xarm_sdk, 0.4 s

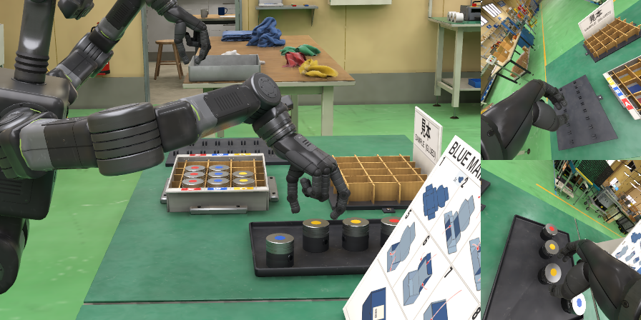R 576 -342 69, 2 -1 -100, 82 -57 2, 58, tips 15 10 124, 24 83 125, 6 83 126, -10 40 66, -21 39 60. L 441 334 258, 0 0 -100, -100 1 0, 13, tips 15 -32 124, 23 -61 125, 6 -61 125, -10 -40 65, -21 -39 60. Base. Camera 233 -1532 486, 17 95 -26, 98 -18 -2
right.set_servo_cartesian([576.5, -342.0, 69.3, 178.7, 0.0, 55.3])
right.set_gripper_position(517)
right.move_thumb(14.9, 9.6, 124.1)
right.move_index(24.2, 82.7, 125.1)
right.move_middle(6.3, 83.4, 125.8)
right.move_ring(-9.7, 39.8, 65.8)
right.move_little(-21.4, 39.3, 60.0)
left.set_servo_cartesian([441.2, 334.3, 257.6, 179.9, -0.2, -90.6])
left.set_gripper_position(119)
left.move_thumb(14.7, -32.4, 124.4)
left.move_index(23.3, -60.5, 125.1)
left.move_middle(6.2, -61.1, 125.3)
left.move_ring(-9.6, -40.2, 65.5)
left.move_little(-21.2, -39.0, 59.8)
base.move(0.0, 0.0, 0.0)

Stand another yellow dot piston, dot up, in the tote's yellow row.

right.set_servo_cartesian([576.7, -341.8, 47.7, 178.7, -0.1, 55.4])
right.set_gripper_position(518)
right.move_thumb(15.4, 9.3, 124.1)
right.move_index(24.2, 82.8, 125.1)
right.move_middle(6.2, 83.5, 125.8)
right.move_little(-21.2, 39.3, 60.1)
left.set_servo_cartesian([441.4, 333.9, 257.6, 179.9, -0.2, -90.6])
left.move_thumb(14.8, -33.1, 124.4)
left.move_index(23.2, -60.5, 125.0)
left.move_middle(6.2, -61.2, 125.4)
left.move_ring(-9.6, -40.3, 66.4)
left.move_little(-20.8, -38.7, 59.2)
